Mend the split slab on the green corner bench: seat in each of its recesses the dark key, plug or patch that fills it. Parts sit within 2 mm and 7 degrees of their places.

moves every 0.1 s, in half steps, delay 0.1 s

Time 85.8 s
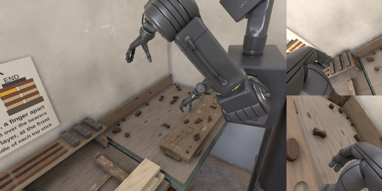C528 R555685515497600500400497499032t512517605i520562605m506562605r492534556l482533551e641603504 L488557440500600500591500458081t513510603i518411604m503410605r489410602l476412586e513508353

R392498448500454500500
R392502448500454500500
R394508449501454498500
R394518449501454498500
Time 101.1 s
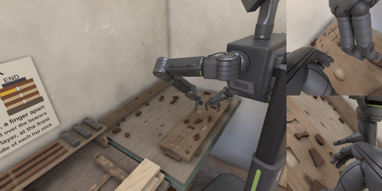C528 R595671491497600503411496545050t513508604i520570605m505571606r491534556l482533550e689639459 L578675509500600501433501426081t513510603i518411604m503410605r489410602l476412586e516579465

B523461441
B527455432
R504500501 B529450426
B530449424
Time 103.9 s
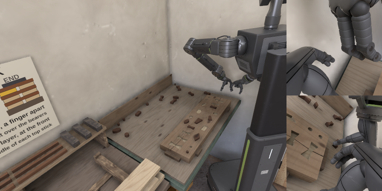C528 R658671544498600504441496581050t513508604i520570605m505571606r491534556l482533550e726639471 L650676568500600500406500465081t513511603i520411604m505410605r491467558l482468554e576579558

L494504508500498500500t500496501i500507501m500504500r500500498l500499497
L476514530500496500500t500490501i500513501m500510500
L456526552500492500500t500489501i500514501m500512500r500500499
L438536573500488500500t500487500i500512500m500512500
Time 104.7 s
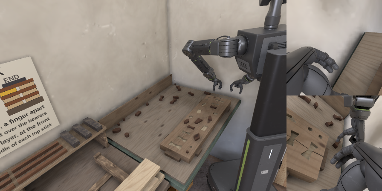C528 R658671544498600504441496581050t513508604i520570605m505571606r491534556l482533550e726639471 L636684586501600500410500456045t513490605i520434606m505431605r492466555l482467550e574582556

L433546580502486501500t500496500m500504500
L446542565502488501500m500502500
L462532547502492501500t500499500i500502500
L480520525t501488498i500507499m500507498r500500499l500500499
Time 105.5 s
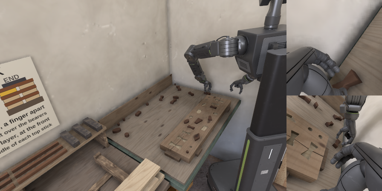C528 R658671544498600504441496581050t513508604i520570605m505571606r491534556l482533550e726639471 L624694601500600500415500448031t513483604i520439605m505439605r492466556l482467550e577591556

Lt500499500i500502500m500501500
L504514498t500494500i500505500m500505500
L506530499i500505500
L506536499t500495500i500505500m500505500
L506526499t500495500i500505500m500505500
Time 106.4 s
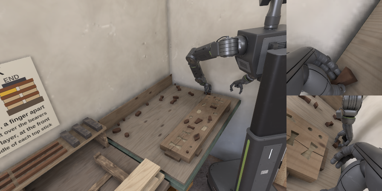C528 R658671544498600504441496581050t513508604i520570605m505571606r491534556l482533550e726639471 L624700601500600500414500448015t513475605i520448606m505447605r492466556l483467550e580596555

Lt500497500i500506500m500505500
Lt500497499i500503499m500501500
Lt501491497i499504498m500502498r500500499l500500499
Lt501484495i499506497m500504497r500500497l500500498
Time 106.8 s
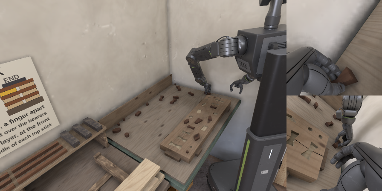C528 R658671544498600504441496581050t513508604i520570605m505571606r491534556l482533550e726639471 L624700601500600500415500448010t513474605i520452606m505451606r492466556l483467550e580596555

L501488496500498500500t502483494i498507497m499506497
L501460488500496500500i498509497m499507497l500500498
L500436473500490500500r500500498l501500498
L497428442500484500500r500500498
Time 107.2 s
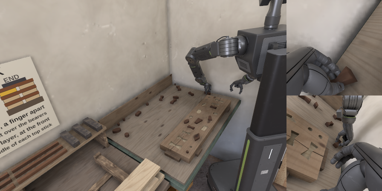C528 R658671544498600504441496581050t513508604i520570605m505571606r491534556l482533550e726639471 L624698601500600500415500447008t513471604i520451606m505450605r492466553l482467548e578594555

L495436410500478500500r500500498l500500498
L494452388498474499500
L494468378498470499500r500500498l500500498e412510427
L495484373498468499500
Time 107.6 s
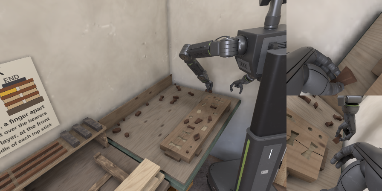C528 R658671544498600504441496581050t513508604i520570605m505571606r491534556l482533550e726639471 L624687589500600500422500438008t513471604i519451606m505450605r492467551l482467546e564587549

L495492373498468499500
L495496373500468500500r500499498l500499499
L493500375500470500500e454544416
L495502376500470500500e466542424
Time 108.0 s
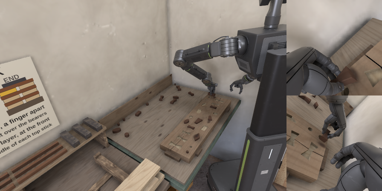C528 R658671544498600504441496581050t513508604i520570605m505571606r491534556l482533550e726639472 L622685568500600500435500424008t513471604i519451606m505450605r492467549l482467544e552593535

L495504386498472499500
L499504406498476499500
L499504433500482500500r500499499l500499499
L501504461
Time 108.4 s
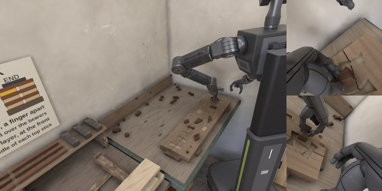C528 R658671544498600504441496581050t513508604i520570605m505571606r491534556l482533550e726639472 L621685550500600500447500415008t513471604i519451606m505450605r492466548l482466544e546599522

hold
hold
L501500498r499499499
hold
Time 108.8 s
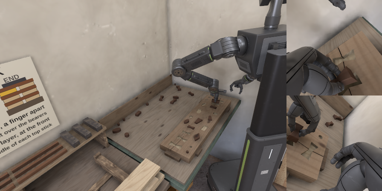C528 R658671544498600504441496581050t513508604i520570605m505571606r491534556l482533550e726639472 L621686544500600500452500412008t513471604i519451606m505450605r492465547l482465543e546602519

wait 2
L501512498500504497500
L502522497502506494500
L502524497
L502518497
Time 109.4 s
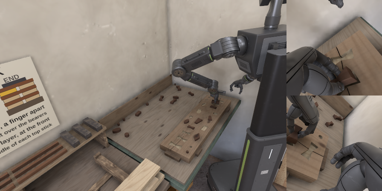C528 R658671544498600504441496581050t513508604i520570605m505571606r491534556l482533550e726639472 L621688543502600500450501413008t513471604i519451606m505450605r491464547l482465543e546602519

L501514498
L501514498
hold
hold
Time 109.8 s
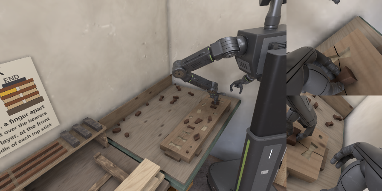C528 R658671544498600504441496581050t513508604i520570605m505571606r491534556l482533550e726639472 L621691543503600501450502414008t513471604i519451606m505450605r491464547l482465543e546604518

hold
L501502498t501489497i499508497m500505498
L501500498t500496499i500503499m500502499
L501498498t500501500i500499500m500499500
Lt500501500i500498500
L501492498t500502500i499498500m500498500
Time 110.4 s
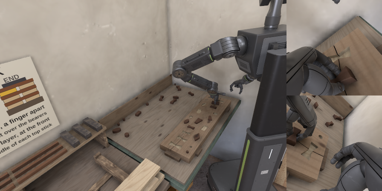C528 R658671544498600504441496581050t513508604i520570605m505571606r491534556l482533550e726639472 L621691544503600501450502414011t513473605i520450606m505449605r491464547l482465543e547604518

L501484498t500502500i500498500m500498500
L503472500t500505500i500493500m500494500r500501501l500500501
L504466505t500510500i500488499m500489500r500502503l500500503e493480507
L517472527506500499500t500515500i500484499m500484500r500500504l500501503e505490521
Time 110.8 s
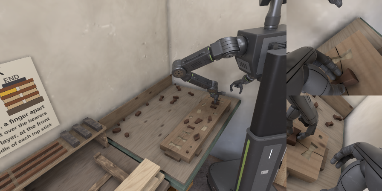C528 R658671544498600504441496581050t513508604i520570605m505571606r491534556l482533550e726639472 L621688544503600501450502414018t512476605i520446606m505445605r491465547l482465543e546603518

L527486549511500498500t500514500i500486500m500486501r500501503l501502505e520504531
L526496546511500498500m500491500r500500505l500501503
L517500527507500500500
Lr500500504l500500501
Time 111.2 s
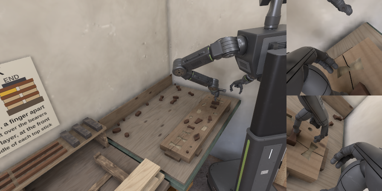C528 R658671544498600504441496581050t513508604i520570605m505571606r491534556l482533550e726639472 L624685550504600505450506414047t512490605i520431606m505430605r491466551l482467548e548602522

L503498500r500500502l501500501
hold
hold
L501504498l500500501
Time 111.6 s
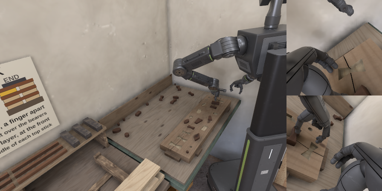C528 R658671544498600504441496581050t513508604i520570605m505571606r491534556l482533550e726639472 L625685551503600506450507414050t512492605i520430606m505429605r491466555l482466549e548603523

L500510497
L500520497
L500526497l500501501
L500530497
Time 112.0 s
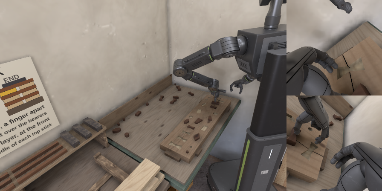C528 R658671544498600504441496581050t513508604i520570605m505571606r491534556l482533550e726639472 L625687551503600506450507414049t512491604i520430606m505429605r491466555l482466550e548603522

L497534498
L496530499t501501500
L497526500
Lt502500501
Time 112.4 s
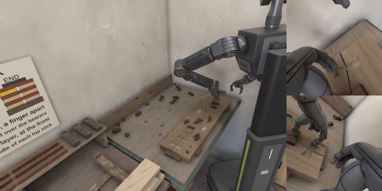C528 R658671543498600504441495581050t513508604i520570605m505571606r491534556l482533550e726639472 L625689550503600505450505414050t511492604i520430606m505429605r491466555l482467550e549604523

hold
hold
L499522504t503500502
L501524508
L503524512
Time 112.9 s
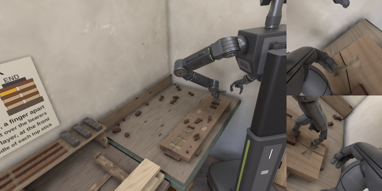C528 R658671543498600504441495581050t513508604i520570605m505571606r491534556l482533550e726639472 L625689551502600504449504414050t511492604i520430606m505429605r491466555l482467550e550604523

Lt503498502
L499526502
L493526495t504493501
L491526491t504492501
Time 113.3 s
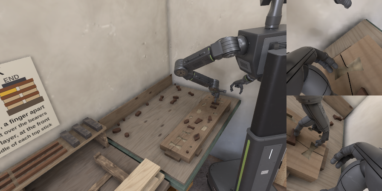C528 R658671543498600504441495581050t513508604i520570605m505571606r491534556l482533550e726639472 L626689552502600503449504414056t511498605i520430606m505429605r491466555l482467550e550604525

Lt505491501
Lt505492501
hold
L497526500t505494500
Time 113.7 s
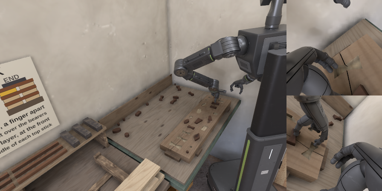C528 R658671543498600504441495581050t513508604i520570605m505571606r491534556l482533550e726639472 L625689551502600503449503414051t512493605i520430606m505429605r491466555l482467550e550604524

hold
hold
L487502505507494497500t502495500i500503499m500505500
L473482510507486497500t501494500e482488480
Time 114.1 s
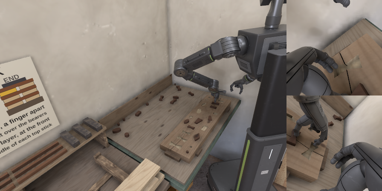C528 R658671543498600504441495581050t513508604i520570605m505571606r491534556l482533550e726639472 L625689551502600503449504414049t512491604i520430606m505429605r491466555l482467550e550604524

L450474521505472496500t499495500i500504499m500505500e472478470
L431472524504464498500t498500500i500501500m500501500e467470467
L417482527501456498500t499496500i500503501m500502500l501500499
L413490529500454500500t500499500i500501500l501500500
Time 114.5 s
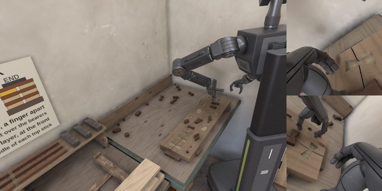C528 R658671544498600504441496581050t513508604i520570605m505571606r491534556l482533550e726639472 L618686554502600505461506408040t513486604i519433605m505434605r491466555l482467550e546601520

L412496530499454502500t500497500
L411498532499454502500t500492499i500504499m500505499r500500499l500500499
L412498530499454502500t500499500i500501500m500501500r500501500l500499500
L411498532499454502500t500494499i500504500m500503499r500500499l500500499e487480483
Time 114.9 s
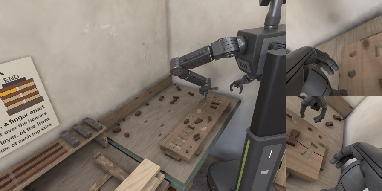C528 R658671544498600504441495581050t513508604i520570605m505571606r491534556l482533550e726639472 L605685559501600505483505402037t513484604i519435605m505436605r491466555l482467550e542597514

L411498532499454502500t500504501i500500501m500498501r500500501l500500501e488480489
L412498530499454502500e490482490
L410500529497454500500e491484491
L412500530497454500500e493486493
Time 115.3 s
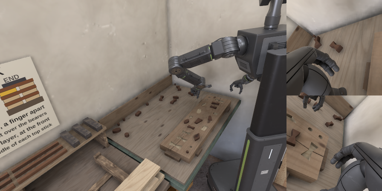C528 R658671544498600504441496581050t513508604i520570605m505571606r491534556l482533550e726639472 L587685565500600504513504401033t513482605i519437605m505437605r491466555l482467550e539594512

L412498530498454499500e495488497
L412498530500454500500e496490499
L411500532500454500500
L412502530497454500500
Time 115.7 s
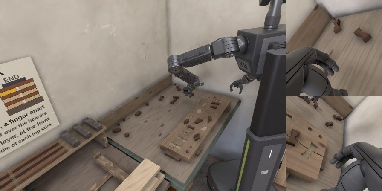C528 R658671544498600504441496581050t513508604i520570605m505571606r491534556l482533550e726639472 L574685570500600502536502407035t513484605i519437606m505436605r491466556l482467550e538592510

L412506530497454500500
L412508530497456500500
L415516530500456500500
L417524530500458500500
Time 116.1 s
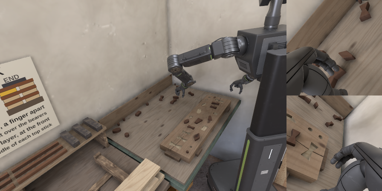C528 R658671544498600504441496581050t513508604i520570605m505571606r491534556l482533550e726639472 L556686576500600501563501422035t513484605i519437606m505436605r491466556l482467550e538591512

L435536522500464500500
L454542516500472500500e523526533
L475532507
hold
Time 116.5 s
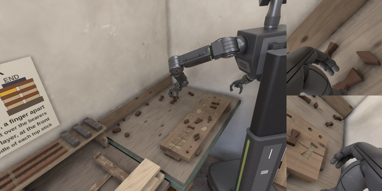C528 R658671544498600504441496581050t513508604i520570605m505571606r491534556l482533550e726639472 L544692580501600500578500438035t513484605i519437606m505436605r491466556l482467550e541595516

hold
hold
hold
hold
L504518501499500502500t500493500i500506500m500505500
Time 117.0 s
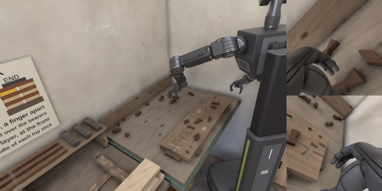C528 R658671544498600504441496581050t513508604i520570605m505571606r491534556l482533550e726639472 L542694581500600500580500440035t513484605i519437606m505436605r491466556l482467550e542596517

L506536499
L506538499i500506500m500505500
L503526500t500494500i500506500m500506500
Lt500495500i500506500m500505500
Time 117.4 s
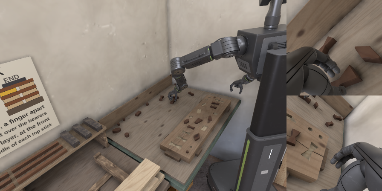C528 R658671544498600504441496581050t513508604i520570605m505571606r491534556l482533550e726639472 L543698581500600500580500440024t513478605i519442606m505441605r491466556l482467550e544599519

Lt500495500i500506500m500506500
Lt500494500i500507500m500506500
Lt500494500i500507500m500506500
Lt500499499i500501499m500504499
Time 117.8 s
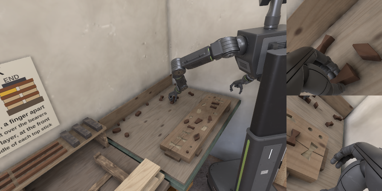C528 R658671544498600504441496581050t513508604i520570605m505571606r491534556l482533550e726639472 L543700581500600500580500440014t513474605i520448606m505447606r491466556l482467550e545600519

Lt500492497i499504498r500500499l500500499
Lt501486495i499507497m500505497r500500497l501500498
Lt502481493i499509497m500506497
Lt502483494l501500498
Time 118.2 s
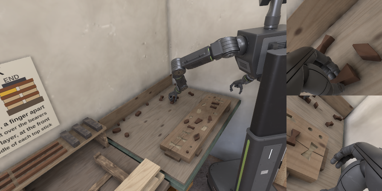C528 R658671544498600504441496581050t513508604i520570605m505571606r491534556l482533550e726639472 L543700581500600500580500440011t513473605i520450606m505449606r491466555l482467550e545600519

Lr500500498l501500498
L504496498m499507497r500500498
Lr500500498l500500498
hold
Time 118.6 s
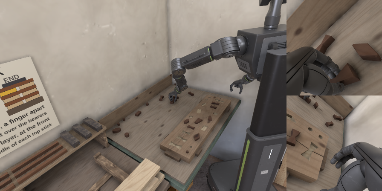C528 R658671544498600504441496581050t513508604i520570605m505571606r491534556l482533550e726639472 L543700581500600500580500440010t513472604i520450606m506449605r492466552l483467547e545600519

Lr500500498l500500498
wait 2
L511466495500508500500r500499498l500499498
L523438492500516500500
L545424485500528500500
